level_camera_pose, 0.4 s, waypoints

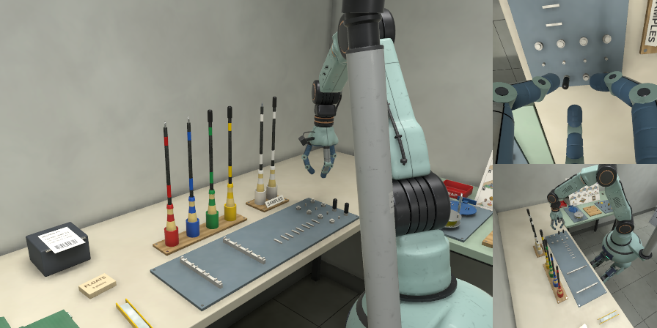R 241 454 1242, 0 100 -2, -15 2 99, 37, tips 0 -27 146, 23 13 147, -23 13 146. Base. Camera 603, 0 33 94, 100 -1 0
R560613560500600498485502599037t500500500i500500500m500500500 B500500500

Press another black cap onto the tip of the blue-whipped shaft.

R575633566500600501495499600037t500499500
